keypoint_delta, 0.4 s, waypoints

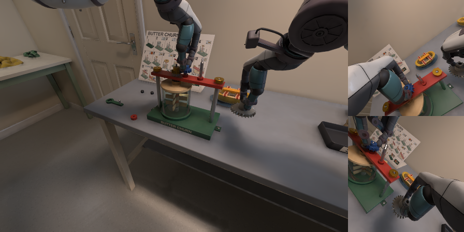R 224 225 375, 0 100 0, 12 0 99, 12, tips 22 35 153, 23 79 155, 9 56 78. L 40 142 471, -1 100 3, -50 2 -87, 8, tips 21 -36 153, 24 -75 155, 9 -55 79. Base. Camera 372, 0 61 79, 100 0 0

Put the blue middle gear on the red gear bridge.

R500499500502500512499500488t502518495i502482495m500500500 L500508500504500507496500493t501493499i501507498m500500500 B500500500
